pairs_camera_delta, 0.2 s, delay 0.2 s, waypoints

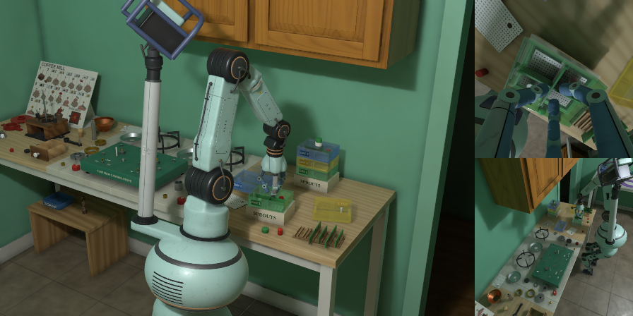R 127 120 2223, -4 89 44, 91 22 -35, 19, tips 0 -18 146, 15 9 146, -15 9 146. Base. Camera 1116, 0 -91 -41

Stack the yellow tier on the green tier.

position x=+75 y=-23 z=-11 rotation rx=-0.8 ry=-3.8 rz=-2.7 grip=+41 thumb thumb_x=+0 thumb_y=-25 thumb_z=+0 index index_x=+21 index_y=+12 index_z=+0 middle middle_x=-21 middle_y=+12 middle_z=+0 | base forward=+0 left=+0 turn_left=+0.0
